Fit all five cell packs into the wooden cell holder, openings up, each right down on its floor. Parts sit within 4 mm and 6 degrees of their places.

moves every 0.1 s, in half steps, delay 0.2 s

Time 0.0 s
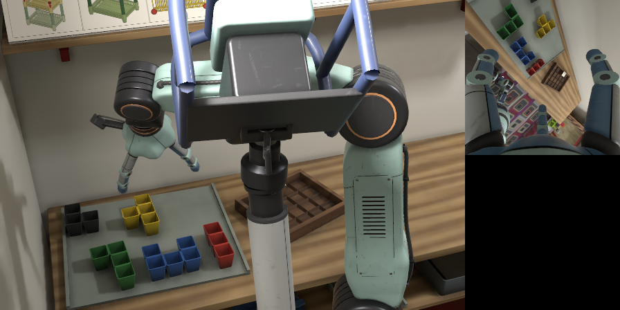C533 R461655488496584553565462565142t500418647i571541647m429541647e549599439

hold
B500502498
B502508494
B503516488
B504523482
B506528478
B507531476
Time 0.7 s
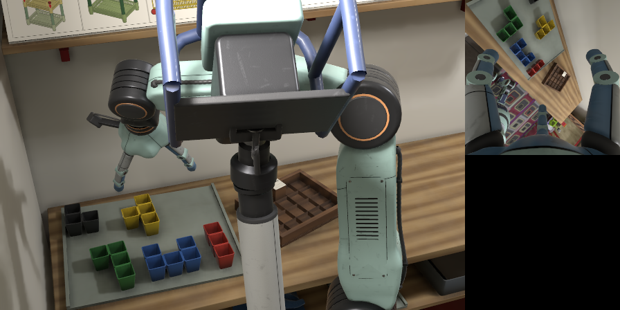C533 R457655489497585553568462563142t500418647i571541647m429541647e544599437

B506531476
B506530477
B505526480
B504520485
B502512490
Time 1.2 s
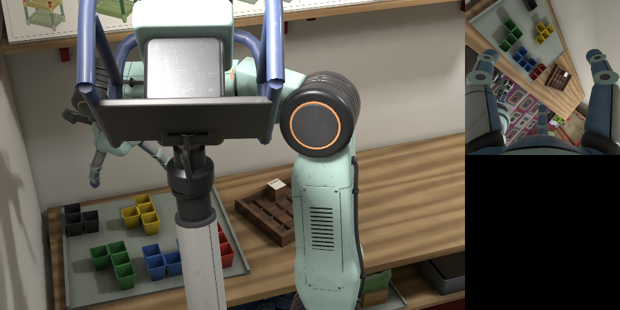C533 R446655491502584553573462557142t500418647i571541647m429541647e529599432

hold
hold
hold
hold
hold
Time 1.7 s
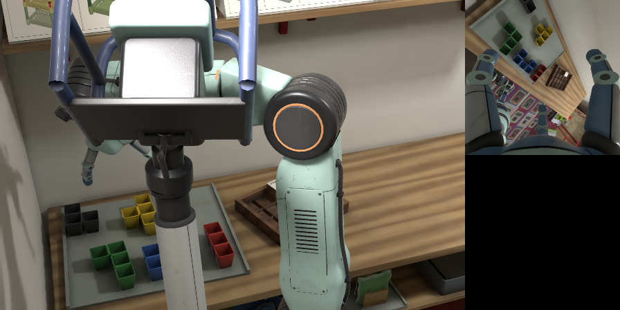C533 R445655492503584553574462556142t500418647i571541647m429541647e526599431

hold
hold
hold
R500492500e500492500
R500480500e500480498
R500466500e500466498
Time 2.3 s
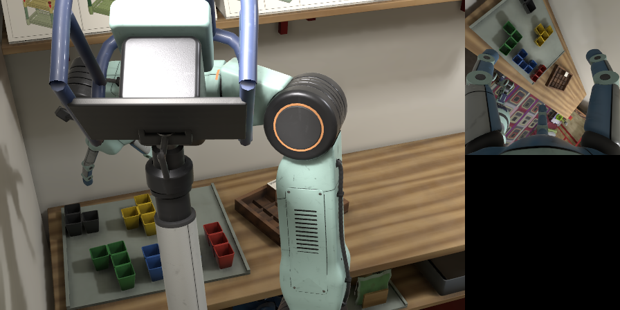C533 R445655492503584553574462556142t500418647i571541647m429541647e526599431

R500456500e500460498
R500446500e500458498
R500448502e500460498
R498454502e500460498
R498458500e500458498
